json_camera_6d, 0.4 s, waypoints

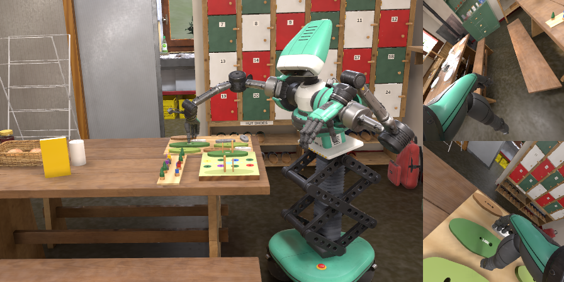R -116 -16 2285, 2 96 29, 4 -29 96, 80, tips 15 -1 124, 21 94 125, 4 94 125, -13 94 122, -28 95 107. L 346 1 1380, 4 96 29, 95 -12 27, 96, tips 15 12 123, 21 -106 124, 4 -106 125, -13 -107 122, -28 -104 102. Base. Camera 693, -3 -96 -29
{"right": {"position": [-0.116, -0.016, 2.285], "rotation": [-0.999, 0.008, 0.040, 0.036, -0.294, 0.955], "gripper": 0.080, "thumb": [0.015, -0.001, 0.124], "index": [0.021, 0.094, 0.125], "middle": [0.004, 0.094, 0.125], "ring": [-0.013, 0.094, 0.122], "little": [-0.028, 0.095, 0.107]}, "left": {"position": [0.346, 0.001, 1.380], "rotation": [-0.298, -0.265, 0.917, 0.954, -0.122, 0.274], "gripper": 0.096, "thumb": [0.015, 0.012, 0.123], "index": [0.021, -0.106, 0.124], "middle": [0.004, -0.106, 0.125], "ring": [-0.013, -0.107, 0.122], "little": [-0.028, -0.104, 0.102]}, "base": [0.000, 0.000, 0.000]}

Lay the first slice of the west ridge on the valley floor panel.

{"right": {"position": [-0.114, 0.008, 2.290], "rotation": [-0.999, 0.025, 0.045, 0.036, -0.281, 0.959], "gripper": 0.080, "thumb": [0.015, -0.001, 0.124], "index": [0.021, 0.094, 0.125], "middle": [0.004, 0.094, 0.125], "ring": [-0.013, 0.095, 0.122], "little": [-0.028, 0.096, 0.107]}, "left": {"position": [0.346, 0.001, 1.380], "rotation": [-0.298, -0.265, 0.917, 0.954, -0.122, 0.274], "gripper": 0.096, "thumb": [0.015, 0.012, 0.123], "index": [0.021, -0.106, 0.124], "middle": [0.004, -0.106, 0.125], "ring": [-0.013, -0.107, 0.122], "little": [-0.028, -0.104, 0.102]}, "base": [0.000, 0.000, 0.000]}
